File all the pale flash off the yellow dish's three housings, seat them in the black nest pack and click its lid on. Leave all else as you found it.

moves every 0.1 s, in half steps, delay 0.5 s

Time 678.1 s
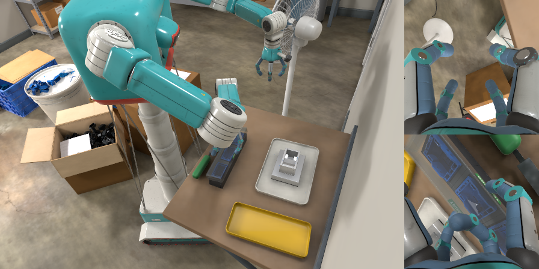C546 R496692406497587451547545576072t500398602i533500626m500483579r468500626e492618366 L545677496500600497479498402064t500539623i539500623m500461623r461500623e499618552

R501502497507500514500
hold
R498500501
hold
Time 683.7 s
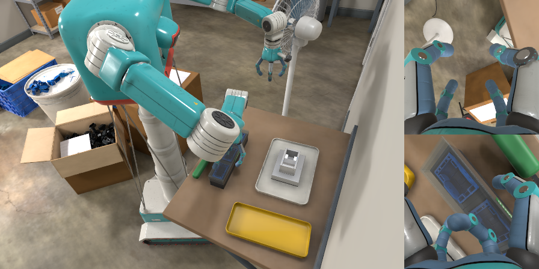C546 R493693397480589459538545580071t500398602i543500623m500482579r457500623e487616354 L545677496500600498478498402064t500539623i539500623m500461623r461500623e499618552

R500470506m500500499
R501488502500500500500
L497498499
R498498501
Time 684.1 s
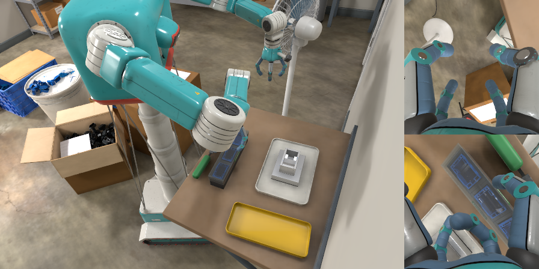C546 R495677400480589459539546580072t500398602i543500623m500483580r457500623e491609355 L545677496500600498479498402064t500539623i539500623m500461623r461500623e499618552

hold
hold
hold
hold
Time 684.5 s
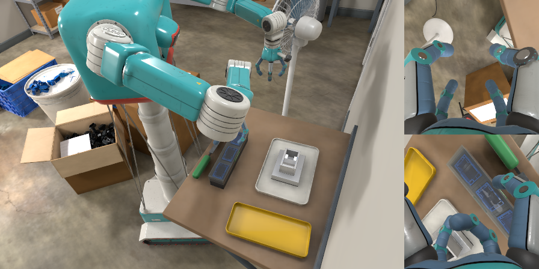C546 R496672402480589459539546580072t500398602i543500623m500483579r457500623e493602356 L545677496500600498479498402064t500539623i539500623m500461623r461500623e499618552

hold
hold
hold
hold
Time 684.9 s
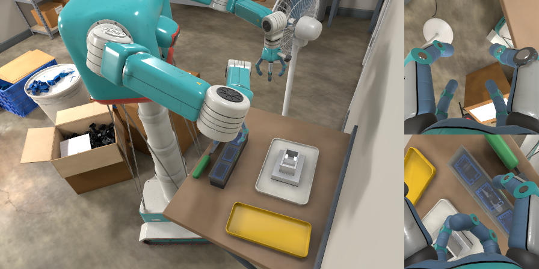C546 R496672402480589459539546580072t500398602i543500623m500483579r457500623e493602356 L545677496500600498478498402064t500539623i539500623m500461623r461500623e499618552

hold
hold
hold
hold
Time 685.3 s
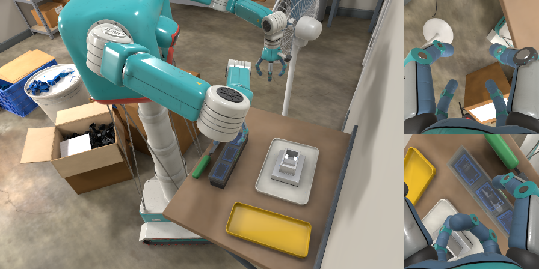C546 R496672402480589459539546580072t500398602i543500623m500483579r457500623e493602356 L545677496500600497478498402064t500539623i539500623m500461623r461500623e499618552

done
